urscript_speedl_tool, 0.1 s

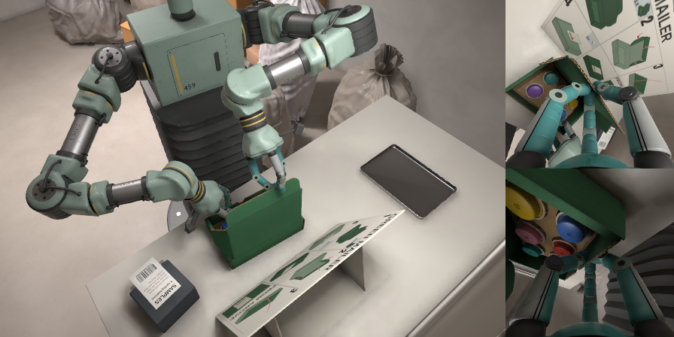R -121 888 572, 41 88 24, -51 0 86, 0, tips 0 -9 146, 5 4 146, -5 4 146. L 23 704 511, 32 79 -53, 40 -61 -68, 1, tips 0 13 147, 5 -4 146, -6 -4 146. Base. Camera 937, -4 78 63, 100 5 0

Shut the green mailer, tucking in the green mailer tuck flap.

speedl(in_tool([0.000, 0.000, 0.000, 0.00, 0.00, 0.00]), a=5) # right
rq_move(210) # right
set_thumb([0.000, 0.000, 0.000]) # right
set_index([0.000, 0.000, 0.000]) # right
set_middle([0.000, 0.000, 0.000]) # right
speedl(in_tool([-0.001, -0.058, 0.001, -0.73, -0.01, -0.02]), a=5) # left
rq_move(213) # left
set_thumb([0.000, 0.000, 0.000]) # left
set_index([0.000, 0.000, 0.000]) # left
set_middle([0.000, 0.000, 0.000]) # left
set_base([0.000, 0.000, 0.00])
